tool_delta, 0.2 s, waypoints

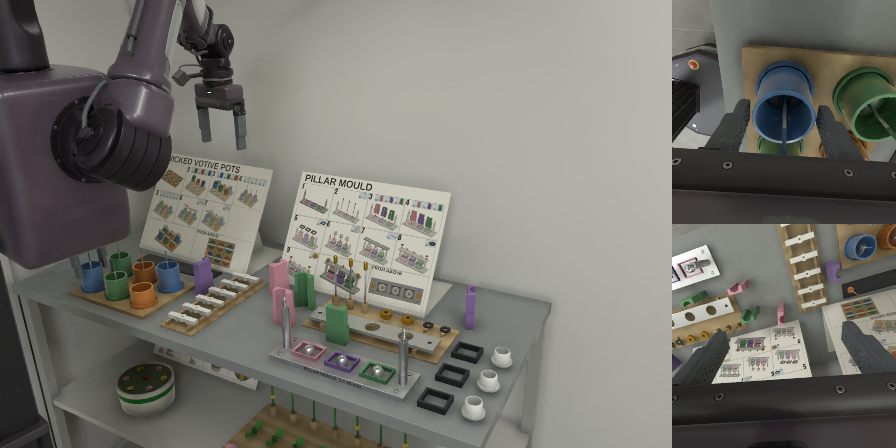R -255 308 1297, 0 100 0, -75 0 67, 110. L -648 660 1406, 7 100 -4, 52 0 86, 64. Base. Camera 729, -1 37 93, 100 3 0

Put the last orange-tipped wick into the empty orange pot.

R500500500500500500500 L496499464500486500500 B500500500
